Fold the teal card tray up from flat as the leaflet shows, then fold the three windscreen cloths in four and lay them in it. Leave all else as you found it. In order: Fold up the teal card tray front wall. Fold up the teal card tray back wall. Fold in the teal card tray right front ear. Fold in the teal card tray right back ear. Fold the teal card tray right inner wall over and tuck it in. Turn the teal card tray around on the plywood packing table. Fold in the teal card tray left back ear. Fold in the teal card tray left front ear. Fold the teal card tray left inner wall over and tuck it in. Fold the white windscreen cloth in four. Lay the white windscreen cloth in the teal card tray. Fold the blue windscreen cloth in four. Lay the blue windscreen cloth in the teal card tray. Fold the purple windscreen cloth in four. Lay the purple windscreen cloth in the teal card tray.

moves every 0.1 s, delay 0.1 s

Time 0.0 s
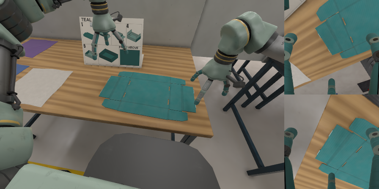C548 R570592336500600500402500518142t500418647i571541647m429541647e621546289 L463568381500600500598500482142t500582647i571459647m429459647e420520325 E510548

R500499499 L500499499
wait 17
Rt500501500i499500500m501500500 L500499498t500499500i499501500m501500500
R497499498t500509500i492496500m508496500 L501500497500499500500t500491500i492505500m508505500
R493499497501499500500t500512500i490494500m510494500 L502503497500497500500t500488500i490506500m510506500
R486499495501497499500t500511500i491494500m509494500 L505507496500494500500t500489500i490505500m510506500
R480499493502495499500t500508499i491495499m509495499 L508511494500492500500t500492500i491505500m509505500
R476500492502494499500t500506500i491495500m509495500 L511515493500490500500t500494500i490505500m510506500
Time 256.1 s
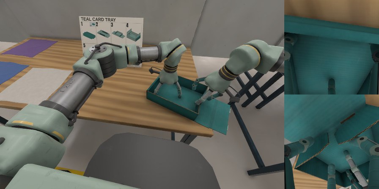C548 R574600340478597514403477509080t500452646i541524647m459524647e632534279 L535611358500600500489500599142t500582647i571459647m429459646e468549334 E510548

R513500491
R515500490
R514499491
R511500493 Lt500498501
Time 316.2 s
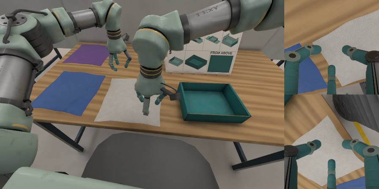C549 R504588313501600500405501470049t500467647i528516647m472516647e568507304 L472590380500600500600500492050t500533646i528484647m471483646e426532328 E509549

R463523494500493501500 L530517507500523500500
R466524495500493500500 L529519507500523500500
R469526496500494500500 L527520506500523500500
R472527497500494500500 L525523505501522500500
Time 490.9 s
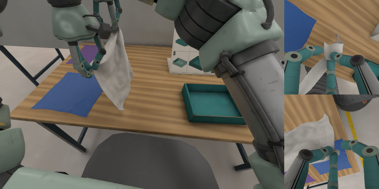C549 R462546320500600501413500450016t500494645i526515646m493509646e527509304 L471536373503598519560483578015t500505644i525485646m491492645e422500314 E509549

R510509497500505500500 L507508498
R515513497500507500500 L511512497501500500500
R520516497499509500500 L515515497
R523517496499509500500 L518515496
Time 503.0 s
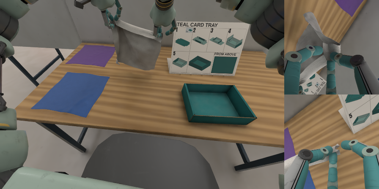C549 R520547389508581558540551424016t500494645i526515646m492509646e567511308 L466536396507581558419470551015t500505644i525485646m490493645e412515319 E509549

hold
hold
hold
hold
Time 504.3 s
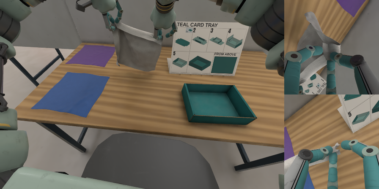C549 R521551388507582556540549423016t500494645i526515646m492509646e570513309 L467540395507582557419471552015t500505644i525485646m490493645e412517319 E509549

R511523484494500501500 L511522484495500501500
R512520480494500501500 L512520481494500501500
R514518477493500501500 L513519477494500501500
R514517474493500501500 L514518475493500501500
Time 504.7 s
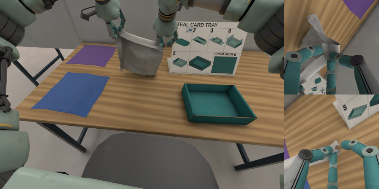C549 R524559383507585552540545420016t500494645i526515646m492509646e575516309 L470547390506585552420474553015t500505644i525485646m490493645e412519320 E509549

R513517474493500501500 L513517474493500501500
R511517474493500501500 L511516474493500501500
R509518474493500501500 L509517474493500501500
R507518474493500501500 L507518474493500501500
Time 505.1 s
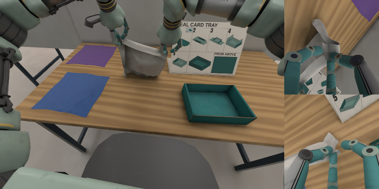C549 R527564376506589545539540417016t500494645i526515646m492509646e581517308 L473553383506589546420477555015t500505644i525485646m490493645e412520321 E509549

R505518474493500501500 L505518474493500501500
R504518474493500501500 L504518474493500501500
R504519474493500501500 L504518474493500501500
R504519474493500501500 L503519474493500501500
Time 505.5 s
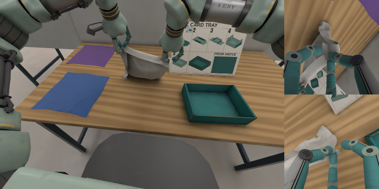C549 R529570369505592539539534415016t500494645i526515646m492509646e585519307 L475559376505592539420480557015t500505644i525485646m490493645e411522321 E509549

R503519474493500501500 L503519474493500501500
R502519474493500501500 L502519474493500501500
R501519473493500501500 L502519473493500501500
R501519474493500501500 L501519473492500501500
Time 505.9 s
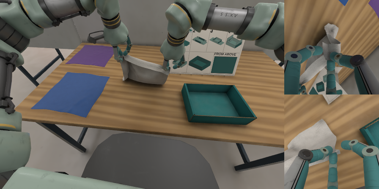C549 R529576361504595532539528412016t500494645i526515646m492509646e588522307 L476565368504594533420483558015t500505644i525485646m490493645e410524321 E509549

R500519474493500501500 L500519474492500501500
R500519474493500501500 L499519474493500501500
R499520473493500501500 L499519474493500501500
R498520472493500501500 L498519474493500501500
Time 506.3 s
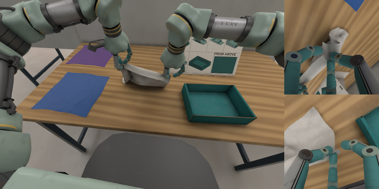C549 R529583353503597526539522410016t500494645i526515646m492509646e591525307 L476571360503597525420487559015t500505644i525485646m490493645e409527322 E509549

R498520472493500501500 L498519474493500501500
R498520472493500501500 L498519474493500501500
R498521472493500501500 L498519474493500501500
R498520472493500501500 L498519474493500501500
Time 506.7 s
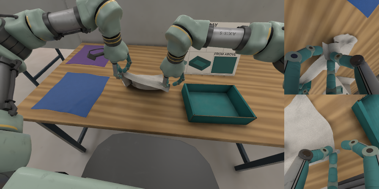C549 R529589345502598519538516409016t500494645i526515646m492509646e592529307 L475578352502598518420490560015t500505644i525485646m490493645e407531322 E509549

R497520473492500501500 L498519475493500501500
R498519475492500501500 L498519474493500501500
R498517478493500501500 L498519475493500501500
R498516480494500501500 L497519475494500501500
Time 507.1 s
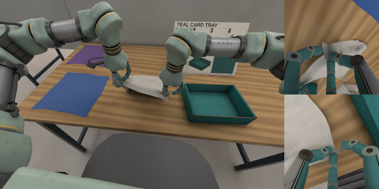C549 R528595337501599511538509408016t500494645i526515646m492509646e593534307 L474584345501599511421494560015t500505644i525485646m490493645e406534322 E509549

R498514482495500501500 L497520475495500501500
R498513484496500501500 L497520475496500500500
R499512486496500500500e500514502 L498520474496500500500
R499511487497500500500 L498520475496500500500
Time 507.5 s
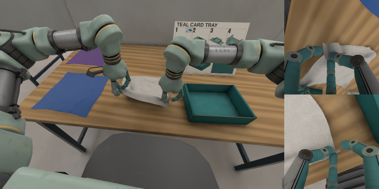C549 R527600332500600506538505408016t500494645i526515646m492509646e594537308 L473590338500600506421497561015t500505644i525485646m490493645e404539322 E509549

R499510488497500500500 L498521475
R499510488497500501500 L497521476497500501500
R499510489497500501500 L497522476497500501500
R499511490497500501500 L497522476497500501500
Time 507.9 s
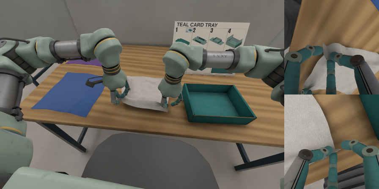C549 R527604328500600502538502408016t500494645i526515646m492509646e594541308 L473597330500600503421498561015t500505644i525485646m490493645e403544322 E509549

R499511490 L498523477
R499512490 L498523478
R499511490 L499523479499500500500
R499511491 L499522480
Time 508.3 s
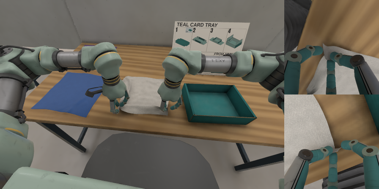C549 R527607326500600500538500408016t500494645i526515646m492509646e594543308 L472604324499600500421499561015t500505644i525485646m490493645e402549321 E509549

R499508492 L499518484
R500506495 L499514488
R500503497 L499508492
hold
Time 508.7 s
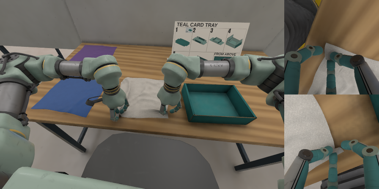C549 R526610324500600500538500408016t500494645i526515646m492509646e595545308 L471610319500600500421500561015t500505644i525485646m490493645e402553321 E509549

hold
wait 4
R501499498 L500499500
hold
hold
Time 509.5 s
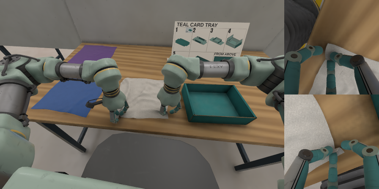C549 R526611324500600500538500408016t500494645i526515646m492509646e595546308 L471611319500600500421500561015t500505644i525485646m490493645e402554321 E509549

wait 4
R501500499 L500500499
R501502499 L500502499
R501503499 L500504499
R500504499 L500504499
R500504499 L501504499
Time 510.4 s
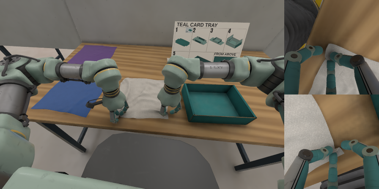C549 R527611324500600500538500408016t500494645i526515646m492509646e595546308 L471612319500600500421500561015t500505644i525485646m490493645e402554321 E509549

R500504499 L501504499
R500503499 L501503499
hold
hold
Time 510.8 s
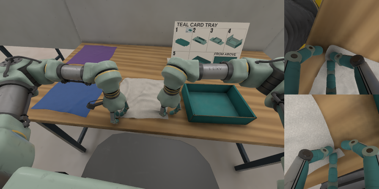C549 R526613324500600500538500408016t500494645i526515646m492509646e595547308 L471613319500600500421500561015t500505644i525486646m490493645e402555321 E509549

hold
R501501498t500486501i492495500m489502500 L499500499t500513502i492504500m490497502
R502501496t500472501i499499500m479506500 L497500498t500529502i499500501m481491502
R502500495t500466500i504502500m472511499 L496500498t500534501i502499501m476488502
R502500494t500478500i507504500m481509500 L495500498t500524500i505497500m480489500
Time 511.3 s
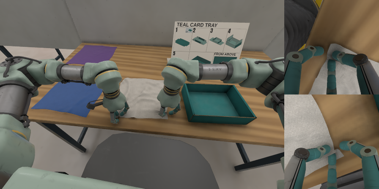C549 R527613323500600500538500408032t500477646i523513646m481510646e595547308 L471613319500600499421500561030t500522646i522487647m481489646e401555321 E509549

R502500494t500488500i507504500m488507500 L495501497t500514500i506497500m485492500
R502500494t500498501i499500500m498502501 L495501497t500503500i505498500m490494500
R503500494t500510499i487493496m513494498 L496500496t500496500i492505498m506503500
R503500494t500519496i477487491m523488493 L496500497t500486497i482511493m519510495
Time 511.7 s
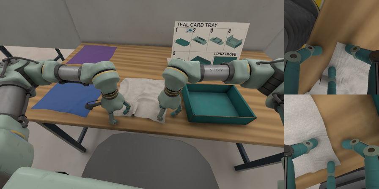C549 R527613322500600500538500408056t500460646i527515646m468517645e596547308 L469613318500600500420500561056t500539646i526484646m467482645e400555320 E509549

R503500494t500521494i477487489m526487490 L495500497t500480494i474516487m529515490
R502499494t500514496i485491493m517491493 L495500497t500482494i480512489m523513490
R502498494t500490504i519511507m485509506 L495499497t500491499i491505497m511506497
R502498494i525515510m479513509 L496499497t500512506i524486510m482490509
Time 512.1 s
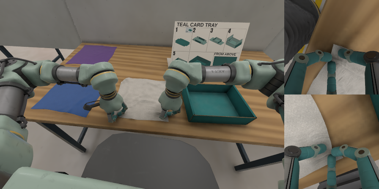C549 R528613320500600500538500408008t500482641i506503638m490505638e597547307 L468613318500600500421500561005t500519640i503499636m492495637e398555319 E509549

R503498494i524514508 L496499497m481488509
R503499495i510506502m492505502 L496499497
R502500496t500496501i502501500m495503501 Lm492495502
L498500498500500500500t500505501i503498501m494496502
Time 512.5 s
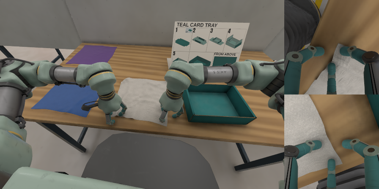C549 R529613319500600500538500408049t500468646i530517647m472515646e597547307 L467613317500600500421500561042t500528646i526485646m476486646e397555318 E509549

Ri499500500m497503501 Lt500505500m495497501
Rt500498500 Lt500505500m495497501
Rm497504502 L500501499m495497501
Rt500498500
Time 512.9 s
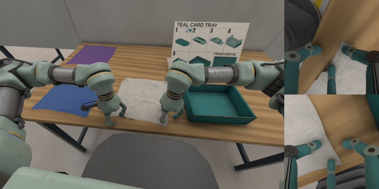C549 R529613319500600500538500408050t500467646i529517646m472515646e598547307 L466613317500600500421500561048t500533646i528484647m473484646e397555318 E509549

L500500499m496498502
R500496499 L500496499t500500501
R500490499t500501500m497504501 L500490499m496498502
R500481499 L500481499500501500500t500499501
R500472499500501500500m499501500 L501472499500503500500t500498500m499499500
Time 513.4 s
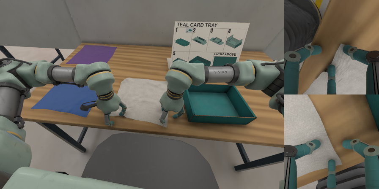C549 R529612319500600500538500408053t500466646i529517646m470519647e598546307 L466612317500600500421500561051t500534647i528484647m470483647e396554318 E509549

R501468498500504500500m501498499 L500468500500509500500m502501499
R502468499500508500500m502497499 L498468503500517500500
R504471499500512500500 L496471508500523500500t500499500m502501499
R505473500500513500500 L494473512500526500500
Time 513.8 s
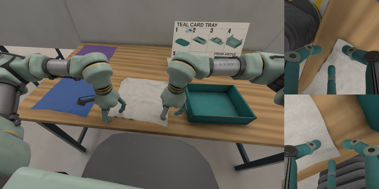C549 R529603319500600500534500406052t500467646i529517646m470517647e598540306 L466603317500600500427500568049t500533647i528484647m471483647e396547317 E509549

R508475500500514500500 L491474517500527500500
R509475500500514500500 L489475521500527500500
R511477500500514500500 L486476526500527500500
R513478500500514500500 L483478531500527500500
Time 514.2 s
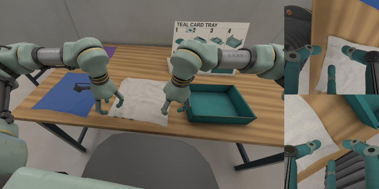C549 R531596319500600500520500402051t500467646i529517646m471517647e600536304 L463596323500600500449500586049t500532647i528484647m472484646e393540315 E509549

R515480500500514500500 L481480536501527500500
R516482501500513500500 L479482540501528500500
R518485501500513500500 L476484544501528500500
R519487501500513500500 L474486548500528500500
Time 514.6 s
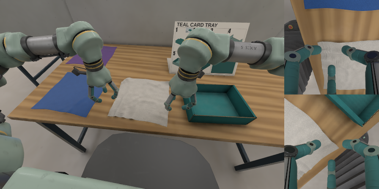C549 R535590319500600500506500400051t500467646i529517646m471517647e604534302 L457590334500600500474500597049t500532647i528484647m472484646e390535312 E509549

R521489501500513500500 L472489551500527501500
R521492501500513500500 L472492551500525501500
R518494501500511500500 L476494544501521501500
R514497500500508499500 L482496534501516500500
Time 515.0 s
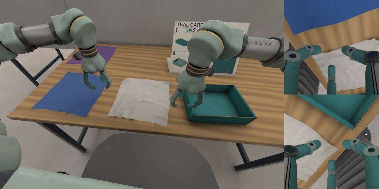C549 R541587320499600500492500400051t500467646i529517646m471517647e608533298 L449587349500600499501501600049t500532647i528484647m472484646e390532311 E509549

L489497520501510500500
hold
hold
hold
